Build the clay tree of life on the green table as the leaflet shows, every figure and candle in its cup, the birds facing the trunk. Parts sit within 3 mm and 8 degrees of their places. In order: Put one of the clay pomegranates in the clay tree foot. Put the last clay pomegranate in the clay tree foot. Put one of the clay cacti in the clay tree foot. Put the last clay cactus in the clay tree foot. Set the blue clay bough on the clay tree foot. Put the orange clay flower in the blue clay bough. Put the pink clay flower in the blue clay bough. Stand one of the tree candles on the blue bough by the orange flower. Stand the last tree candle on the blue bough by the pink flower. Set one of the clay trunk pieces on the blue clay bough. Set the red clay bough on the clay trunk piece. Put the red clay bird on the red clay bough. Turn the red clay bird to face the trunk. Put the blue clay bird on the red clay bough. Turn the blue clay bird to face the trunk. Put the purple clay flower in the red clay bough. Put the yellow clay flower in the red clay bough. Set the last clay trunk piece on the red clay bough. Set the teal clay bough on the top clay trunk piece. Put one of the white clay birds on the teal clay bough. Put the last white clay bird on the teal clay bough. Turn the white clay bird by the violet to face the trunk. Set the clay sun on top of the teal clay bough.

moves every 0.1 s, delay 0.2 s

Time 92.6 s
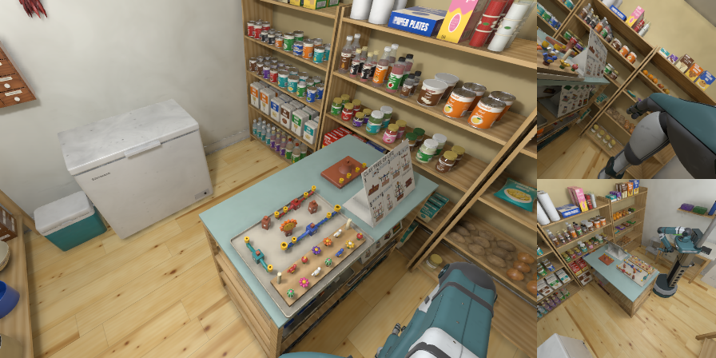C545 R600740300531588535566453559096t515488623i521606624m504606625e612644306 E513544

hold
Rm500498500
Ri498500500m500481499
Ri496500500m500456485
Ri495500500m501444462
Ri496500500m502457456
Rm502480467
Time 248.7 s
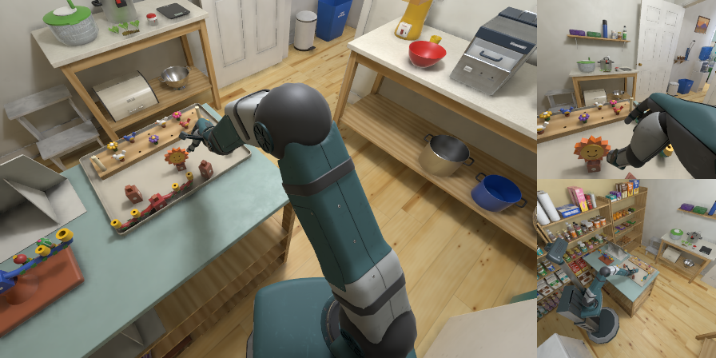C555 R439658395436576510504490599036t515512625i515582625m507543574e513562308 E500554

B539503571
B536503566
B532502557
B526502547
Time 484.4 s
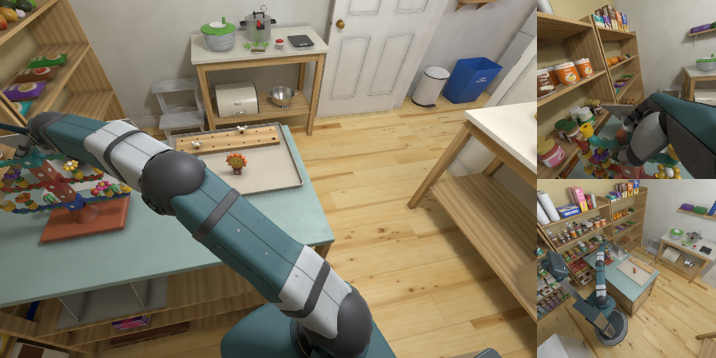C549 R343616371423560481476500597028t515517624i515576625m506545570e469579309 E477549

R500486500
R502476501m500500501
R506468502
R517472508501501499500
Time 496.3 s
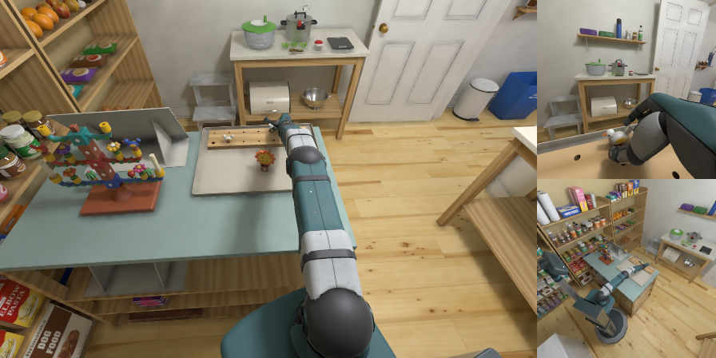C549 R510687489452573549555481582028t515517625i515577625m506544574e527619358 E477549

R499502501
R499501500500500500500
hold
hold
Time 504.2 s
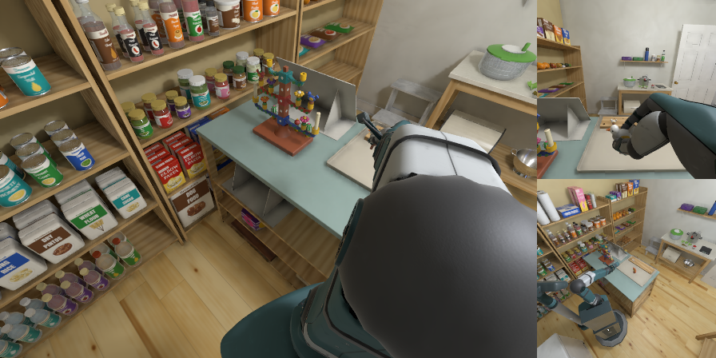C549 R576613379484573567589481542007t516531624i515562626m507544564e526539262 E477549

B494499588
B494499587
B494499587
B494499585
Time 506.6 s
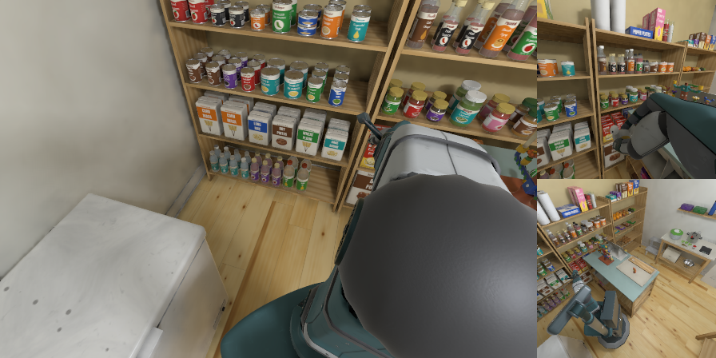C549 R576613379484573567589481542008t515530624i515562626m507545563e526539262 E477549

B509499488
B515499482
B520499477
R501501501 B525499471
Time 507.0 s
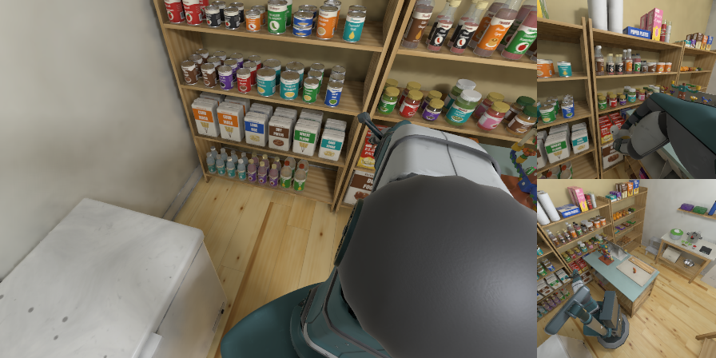C549 R576613379484573567589481542008t515530624i515562626m507545563e526539261 E477549

B530499466
B535499460
R500500501500500500500 B539499453
B543498447
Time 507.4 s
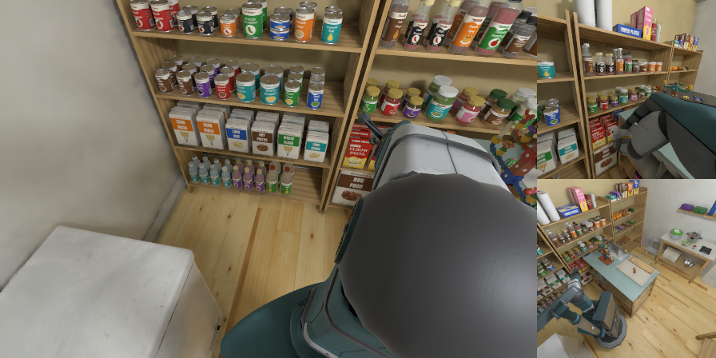C549 R577613379484573567589481542008t515530624i515562626m507545563e526539260 E477549

R501500500 B546498441
B550498436
B553497431
B556497425
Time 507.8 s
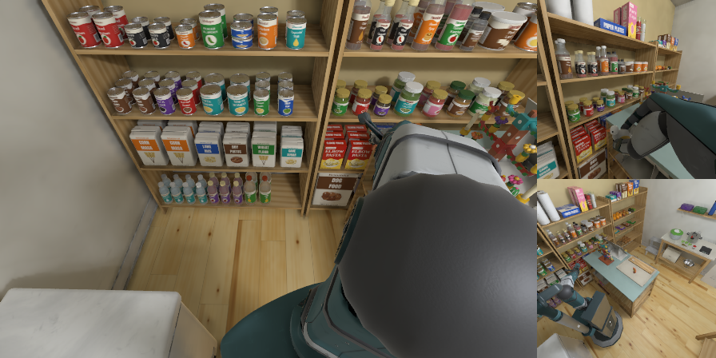C549 R577613379484573567589481542008t515530624i515562626m507545563e527539259 E477549

B558496422
R501500500 B560496419
B561496418
B562496416
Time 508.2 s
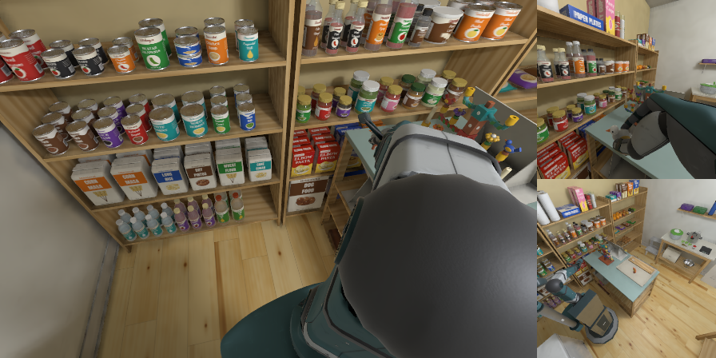C549 R577613379484573567589481542008t515530624i515562626m507545563e527539258 E477549

B562495414
R501500500500500500500 B563495414
B562495416
B561495418
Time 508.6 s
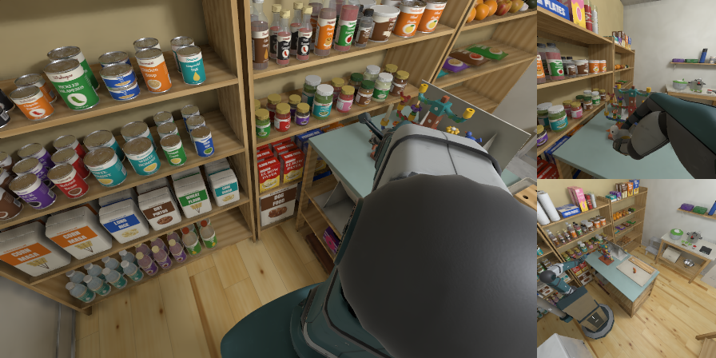C549 R577613379484573567589481541008t515530624i515562626m507545563e526539262 E477549

B559495419
B557496422
Rt501507498 B555496426
B553496429
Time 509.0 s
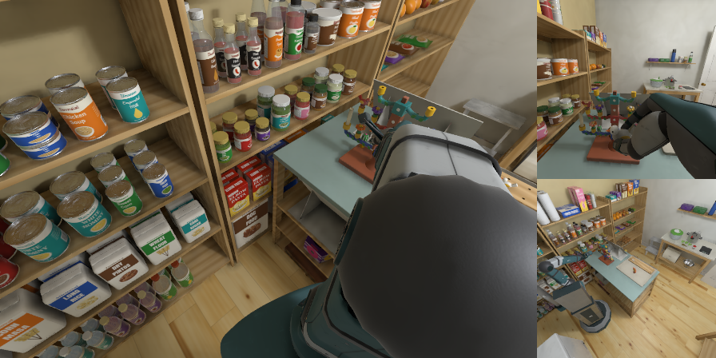C549 R577613379484573567589481541008t515530624i515562626m507545563e527539258 E477549

B549496434
B545497440
B541497446
B538498451
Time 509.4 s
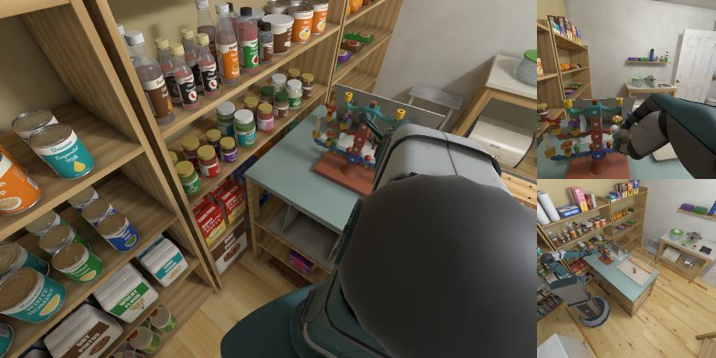C549 R577613378484573567589481541008t516530624i515561626m507545563e527539259 E477549

R500500500 B533498458
R500500500 B528498465
B523499472
B518499480
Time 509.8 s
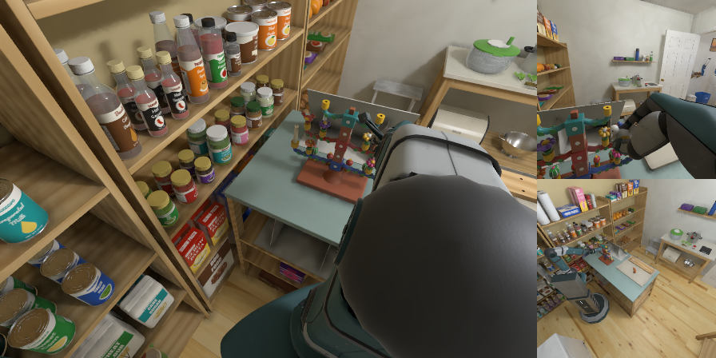C549 R577613378484573567589481542008t516530624i515561626m507545563e526539259 E477549

B512499486
R499499500 B507499491
R500499499
hold
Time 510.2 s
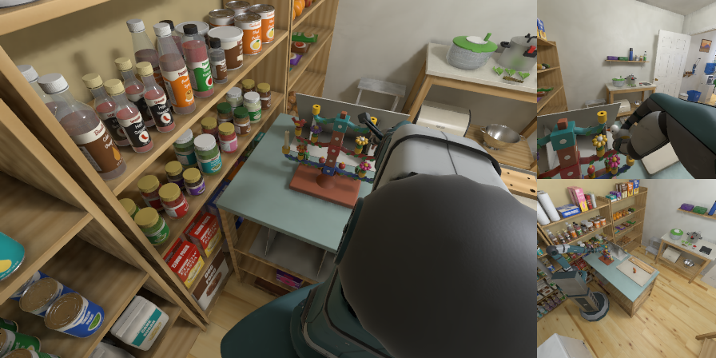C549 R577613379484573567589481542008t516530624i515561626m507545563e526539261 E477549

hold
hold
hold
hold
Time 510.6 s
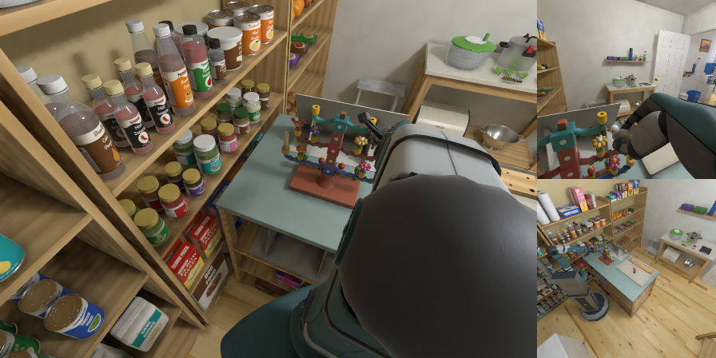C549 R577613379484573567589481542008t516530624i515561626m507545563e526539262 E477549

hold
hold
hold
R501494509500499499500
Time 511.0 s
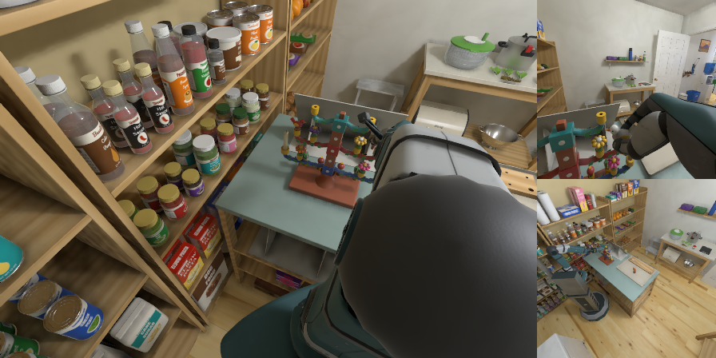C549 R577613379484573567589481542008t516530624i515561626m507545563e526539262 E477549

R502486518500498499500
R503480528500497498500
R504476533501496498500
R504476533501497498500
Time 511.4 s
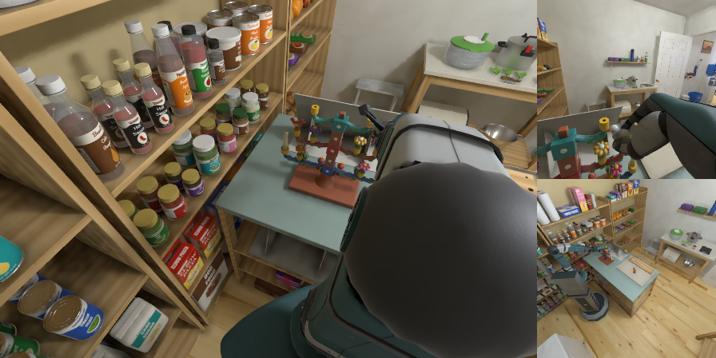C549 R577611382484573566588481543008t516530624i515561626m507545563e527539263 E477549

R503479529501497498500
R502485523501498498500
R502492516500498499500
R501499509
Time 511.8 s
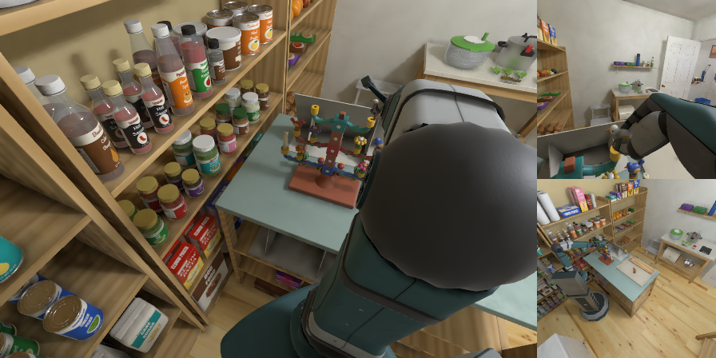C549 R579600397483573566585477548008t516530624i515561626m507545563e531538271 E477549

R500503504
R500504501501500500500
R500503500
R500503500
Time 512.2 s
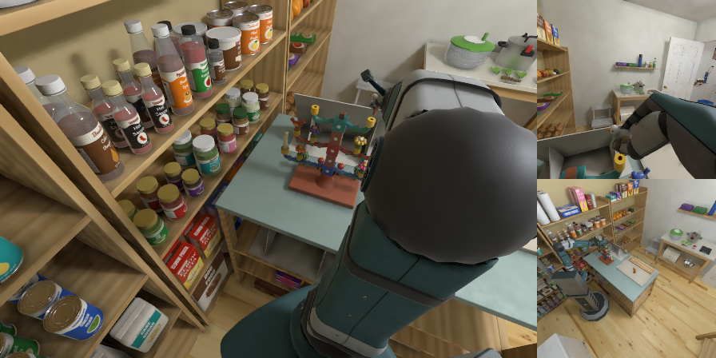C549 R579600400482573566584477549008t516530624i515561626m507545563e532538275 E477549

hold
hold
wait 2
R499503499
R498505499500499499500
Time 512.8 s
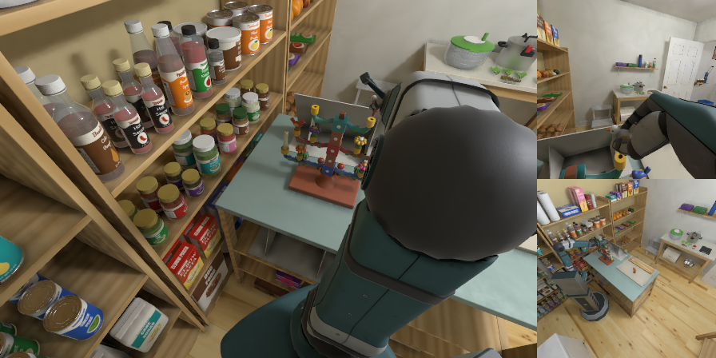C549 R579601400482573566584477548008t516530624i515561626m507545563e533538275 E477549

R499506500
R500506501
R502506502
R503505502
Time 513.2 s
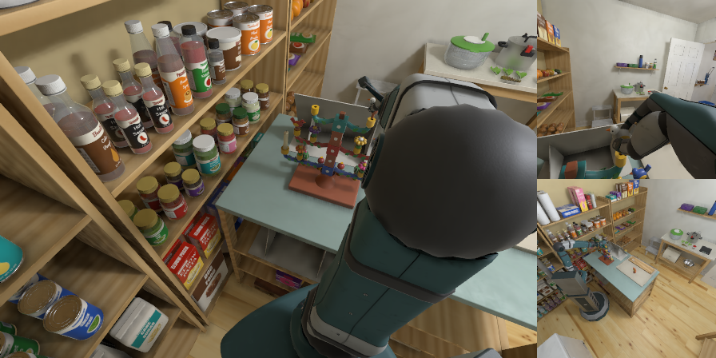C549 R579603400483573566584476549008t516530624i515561626m507545563e533538276 E477549

R502505501
R500505500500500500500
R500504500
R500503500
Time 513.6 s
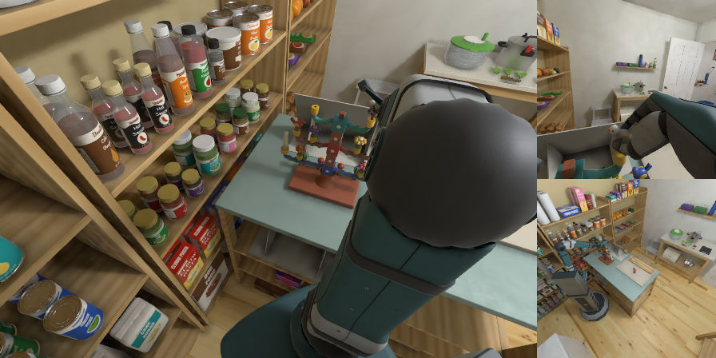C549 R579605401483573566584476549008t516530624i515561626m507545563e534538277 E477549

hold
hold
hold
R500503500
R500505500
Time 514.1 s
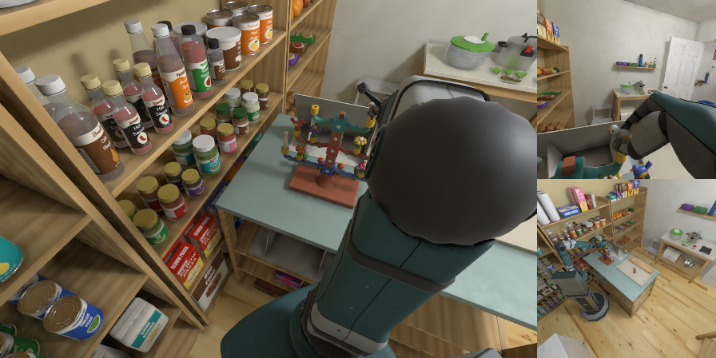C549 R579606401483573566584476549008t516530624i515561626m507545563e534538278 E477549

R500505500
R500504500
hold
hold
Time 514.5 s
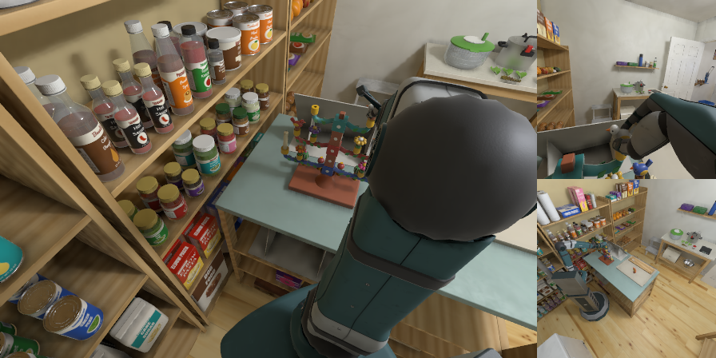C549 R579608401483573566584476549008t516530624i515561626m507545563e534538279 E477549

hold
Rt500503499i501496499
Rt500501500i500499500
Rt500498500i500502500
Rt500496500i499504500
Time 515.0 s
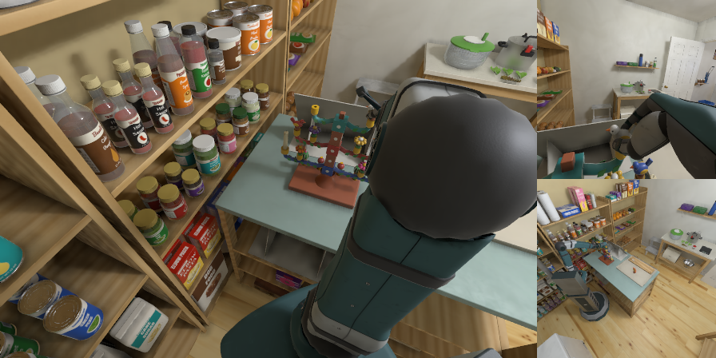C549 R579609401483573566584476549008t516530624i515562626m507545563e534538279 E477549

Rt500491500i500510500m500500502
Rt500493500i500509500m500501504
Rt500496500i500506500m500500505
Rm499500506
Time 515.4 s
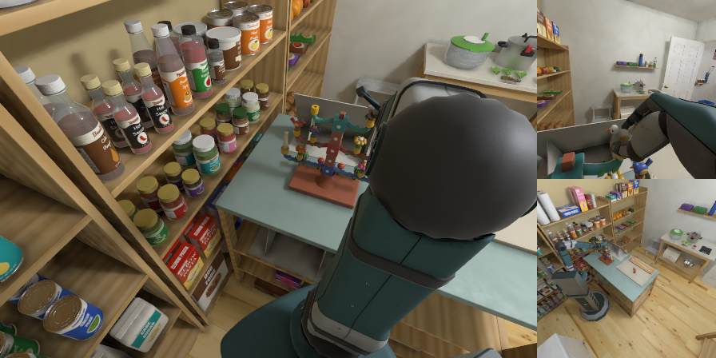C549 R579608401483573566584476549014t516526624i515566626m507545564e534538279 E477549

Rm499499505
hold
R500500500497499500500i500499500m500500502
R500499501491498500500m500500502
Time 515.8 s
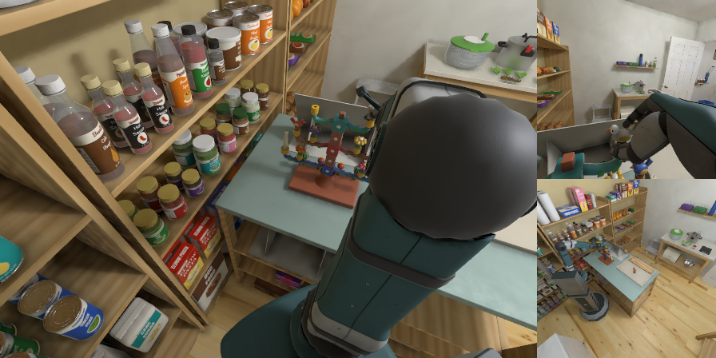C549 R579609401483573566584476549021t515522624i515572626m506545571e534538279 E477549

R500498503485496500500
R501498504479494499500
R501497505476492500500m500500501
R501497505474490501500
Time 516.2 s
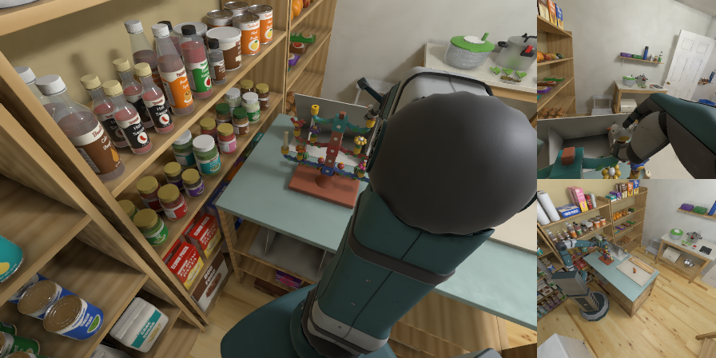C549 R579609401481581556582482554021t515522624i515572626m506544573e535538280 E477549

R501498505473489501500m500499501
R501499505473488502500
R501499506473487503500
R501500506474486504500
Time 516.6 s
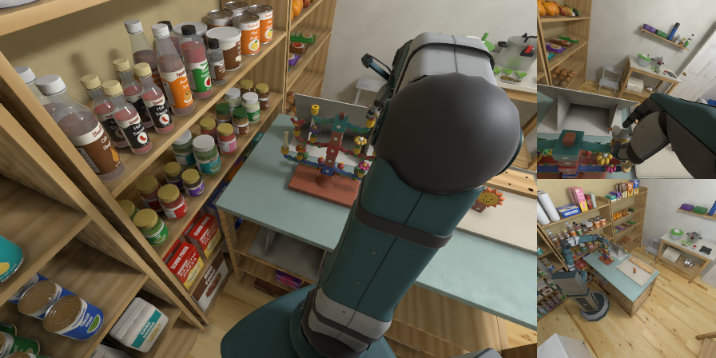C549 R580608402475596515572508569021t515522624i515571626m506544574e539540290 E477549

R501501506475487505500
R501501506477487506500
R500501505480488506500
R500502504484490505500
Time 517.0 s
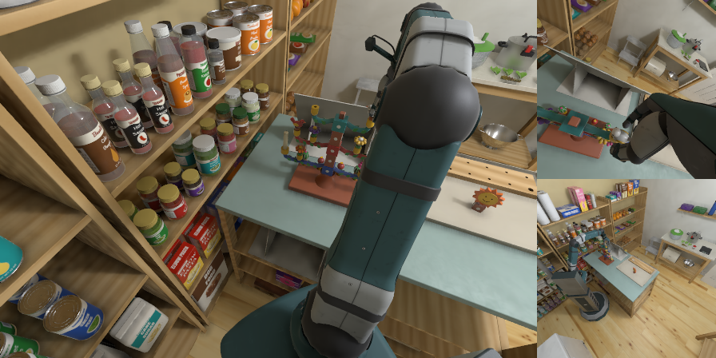C549 R580608403470592474557539572020t515522624i515571626m506543574e547547308 E477549

R500501503488493504500
R500501502492496503500
R500501501495498502500
R500500500498499501500
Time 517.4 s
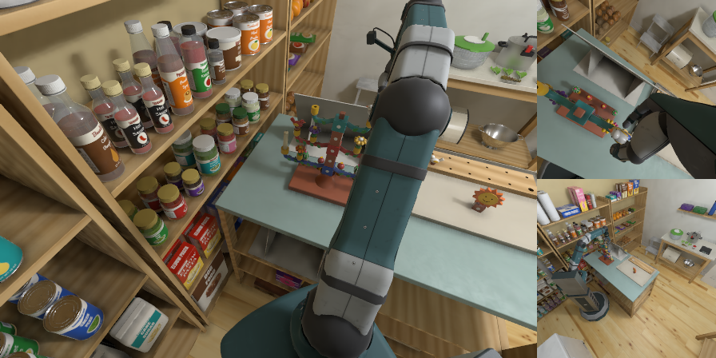C549 R580608403468582452544558569020t515522624i515571626m506543574e553558324 E477549

hold
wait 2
Rt500505500i500494500
hold
Ri500493500
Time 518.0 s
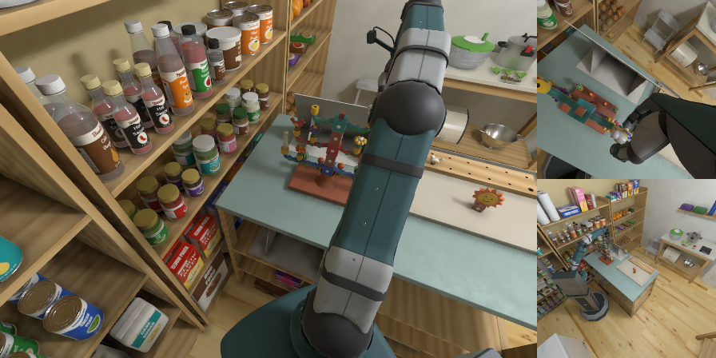C549 R580608403468580449542560568020t515522624i515571626m506543574e554561327 E477549

Rt499504500i500493500
Rt499504500i500493500
Rt500504500i501493500
Rt500504500i501493500
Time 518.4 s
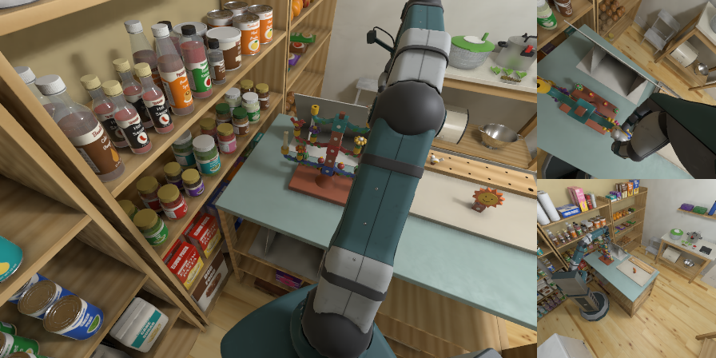C549 R580608403468580449542560568012t515527624i515564626m506543574e554561327 E477549

Rt501502499i501496498
Rt501505499i501494498m500500498
Rm500500497
Rt500508499i500494499
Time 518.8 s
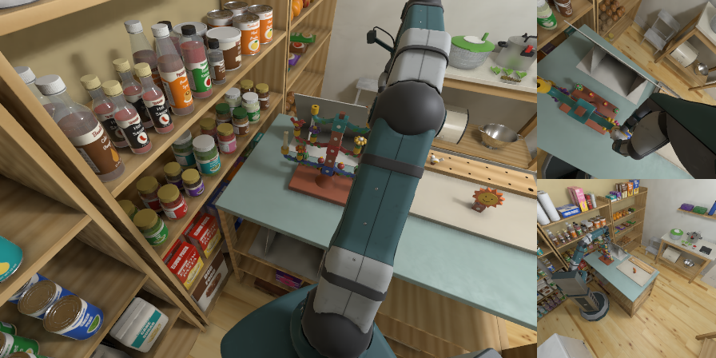C549 R580608403468580449542560568007t515528625i516559627m506543574e554561327 E477549

Rm500500497
Ri501493498m500500497
hold
hold
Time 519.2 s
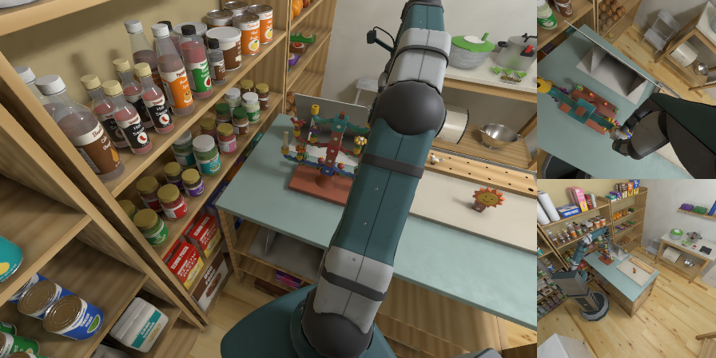C549 R580608403468580449542560568007t515529625i516559626m506543571e554561327 E477549

R500500500500498500500i501494498m500500498
R501500500500496500500
R500500500500495500500
R500499501500495500500
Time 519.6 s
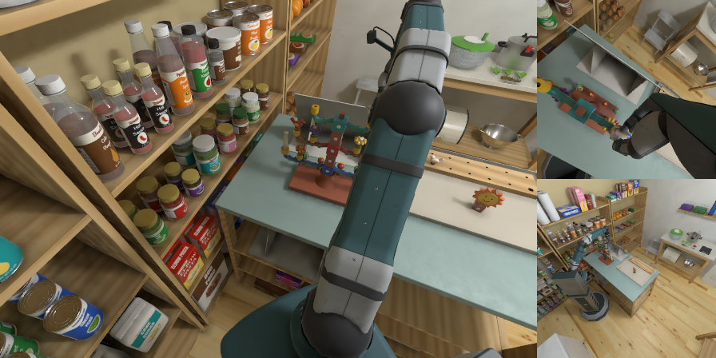C549 R580608403469580449542560568007t515529625i516558626m506543568e554561327 E477549

R499499501500496500500
R500500500
hold
hold
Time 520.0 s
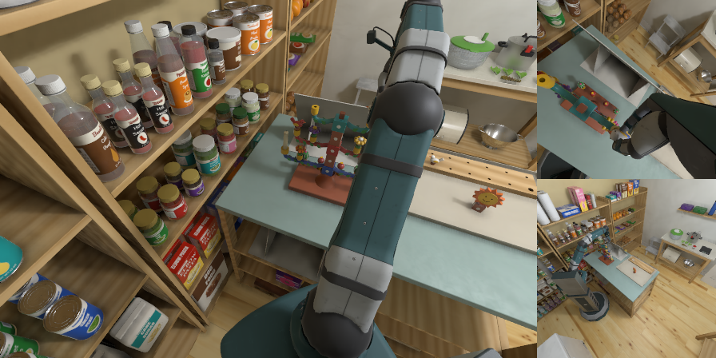C549 R580608404472580447537560571007t515529625i516558626m506544567e554562328 E477549

hold
Rt501505499i500495499
Rt500502500i500498500
Rt500499500i500501500
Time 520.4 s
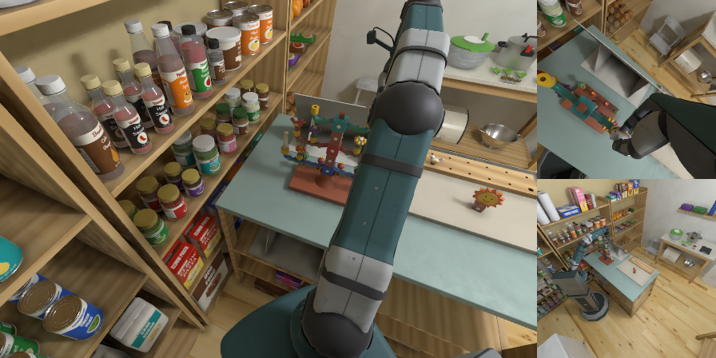C549 R580608403472580446537560571007t515529625i516558626m506544567e554561328 E477549

Rt500497500i500503500
Rt500495499i500505499
Rt500484499i499519499m500500502
Rt500488499i499516499
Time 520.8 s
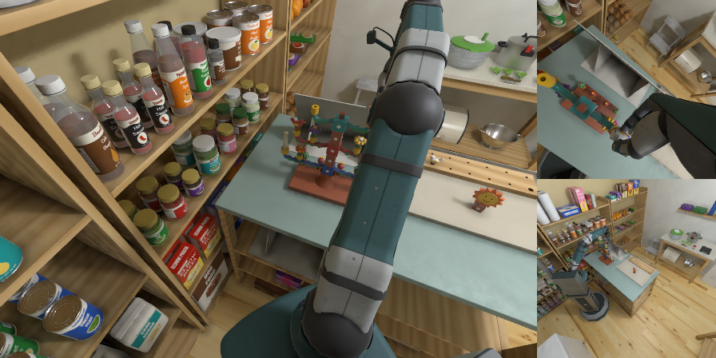C549 R580608403472580446537560571009t515527625i516560626m506543567e554561328 E477549

Rt500494500m500500502
Ri500503500m500500505
Rm500500505
R500499500
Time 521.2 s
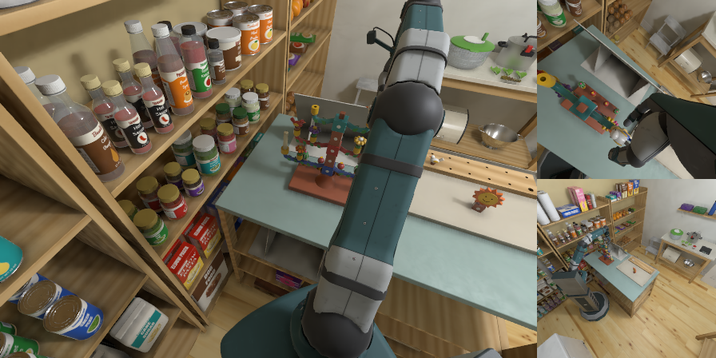C549 R580608403472580446537560571029t515515624i515575625m506543569e554561328 E477549

R499492500
R499485501
R500481505502498499500
R501482510504496498500
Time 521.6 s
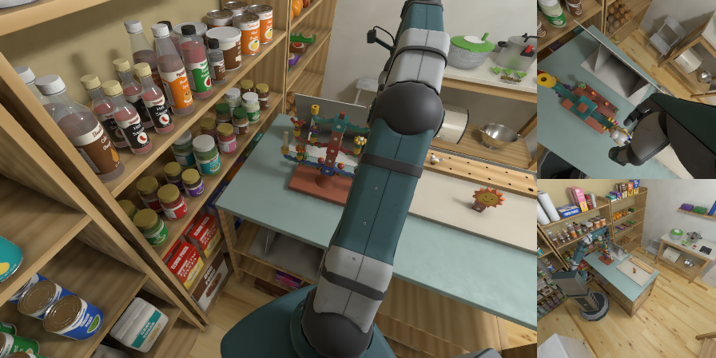C549 R580607403472580446537560571028t515517625i515577626m506543574e554562328 E477549

R501492518506493497500
R501505525508491496500
R502513527509491496500
R502514524509492496500
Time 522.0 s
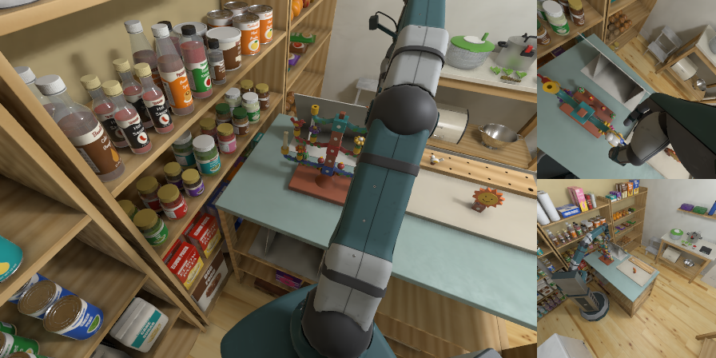C549 R581600408477583450534555576028t515517625i515576626m506543574e555565331 E477549

R501512519507494496500
R500510515506495497500
R500507511504496498500
R500504507503498498500
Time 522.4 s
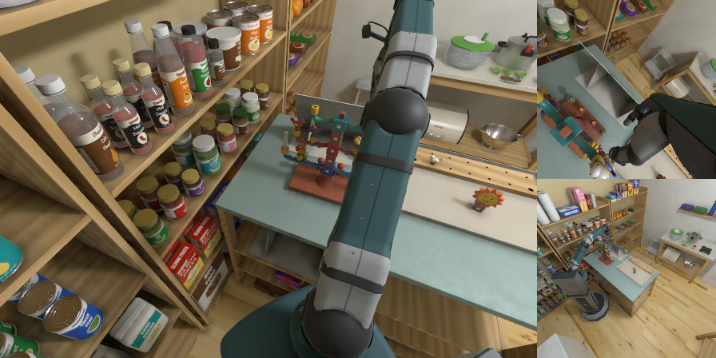C549 R582606418488590458527544586028t515517625i515576626m506543574e554567333 E477549

R500502503502499499500
hold
hold
B500500497
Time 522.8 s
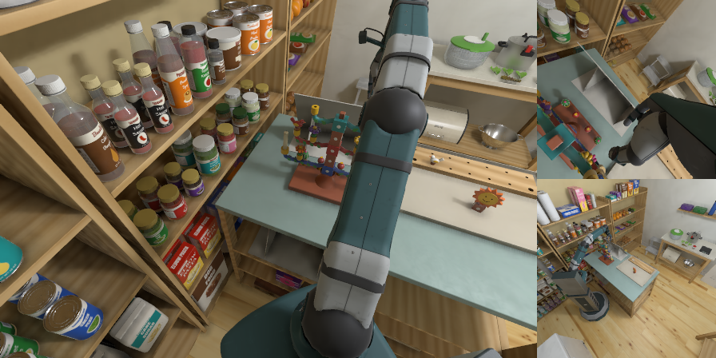C549 R582608422491592461525540588028t515517625i515576626m506543574e553567333 E477549

B501500486
B501500470
R502500500 B501500456
R502500500 B502500444
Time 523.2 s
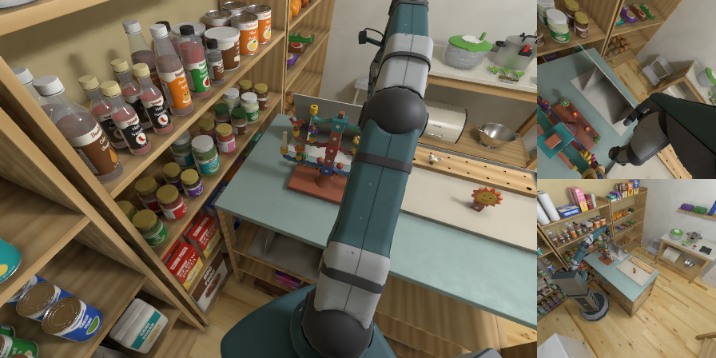C549 R582608422492592461524539589028t515517625i515576626m506543574e554567333 E477549

B502500434
R501500500 B502500430
B501500428
B501500428
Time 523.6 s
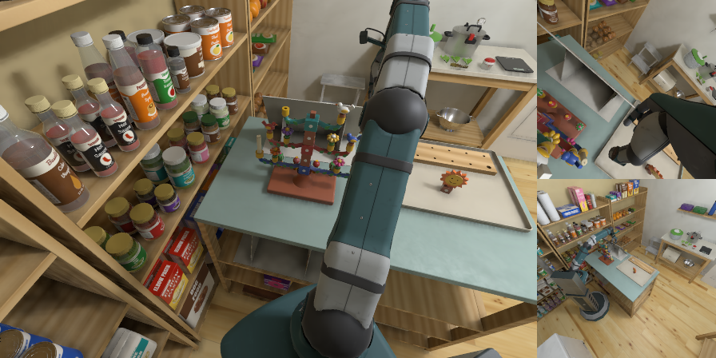C549 R583608422492592461525539589028t515517625i515576626m506543574e554567333 E477549

B501500432
B501500441
B500500454
R499500500 B500500467
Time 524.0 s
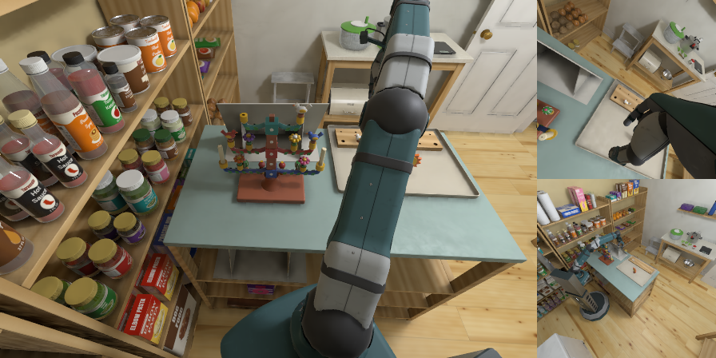C549 R583608421492592461525540588028t515517625i515576626m506543574e555567333 E477549

R499500500 B499500482
hold
R498500500
hold
